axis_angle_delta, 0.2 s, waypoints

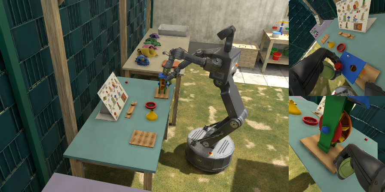R 530 146 28, -13 29 -95, 67 73 13, 0, tips 21 44 81, 18 47 124, 6 44 75, -10 40 66, -22 38 60. L 502 226 236, 1 2 -100, 5 -100 -2, 19, tips 15 -28 124, 24 -62 126, 7 -63 125, -10 -43 56, -22 -42 51. Base. Camera -571 2114 1282, 49 -70 -52, -81 -59 2

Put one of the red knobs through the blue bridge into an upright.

right position: -0.8 -0.4 -1.4; rotation: -0.71 0.63 0.33 1.4; thumb: 0.0 0.0 0.0; index: 0.0 -0.6 -0.3; middle: 0.0 0.0 0.0; ring: 0.0 0.0 0.0; little: 0.0 0.0 0.0
left position: 0.1 0.0 -0.4; gripper: 0.4; thumb: 0.2 -1.4 -0.4; index: -0.3 1.1 -0.4; middle: 0.0 0.3 -0.1; ring: 0.0 0.0 0.0; little: 0.1 0.0 0.0
base: 0.0 0.0 0.0
